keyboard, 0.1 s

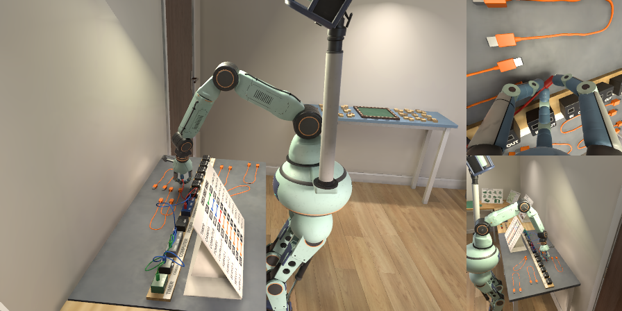R -213 809 1483, -6 94 33, 72 -19 67, 13, tips 0 -9 147, 21 12 147, -9 6 147. Base. Camera 843, 2 41 91, 100 -4 0

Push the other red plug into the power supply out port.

> z2
